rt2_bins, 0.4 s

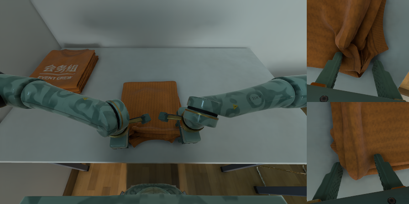R 359 -105 25, 13 6 -99, 99 8 13, 53. L 344 105 25, 13 2 -99, -99 -6 -13, 50. Base. Head 0 54. Camera 183 0 481, 58 0 -81, 0 -100 0

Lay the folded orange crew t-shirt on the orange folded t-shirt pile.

0 128 128 126 128 128 128 133 127 128 126 128 128 128 138 128 128 128 128 128
